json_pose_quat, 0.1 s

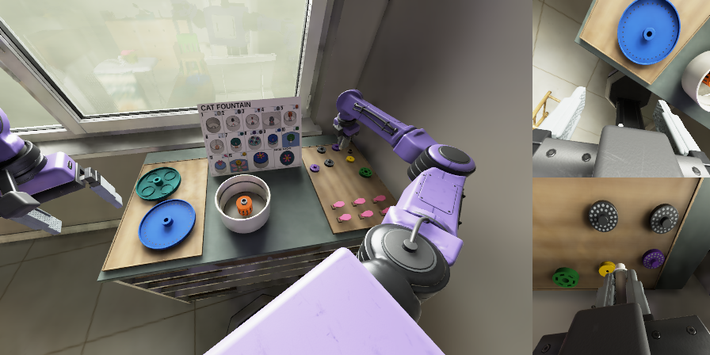R 456 -665 105, -3 -27 -96, 99 -15 1, 17. L 453 167 297, 0 0 -100, 0 -100 0, 94. Base. Head -32 50. Camera 115 -42 611, 54 -34 -77, -54 -84 0
{"right": {"position": [0.456, -0.665, 0.105], "rotation": [0.092, 0.751, 0.647, -0.101], "gripper": 0.017}, "left": {"position": [0.453, 0.167, 0.297], "rotation": [0.000, -1.000, 0.000, 0.000], "gripper": 0.094}, "base": [0.000, 0.000, 0.000], "head": [-0.567, 0.874]}

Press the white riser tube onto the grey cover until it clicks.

{"right": {"position": [0.454, -0.577, 0.116], "rotation": [0.085, 0.751, 0.647, -0.101], "gripper": 0.000}, "head": [-0.566, 0.874]}
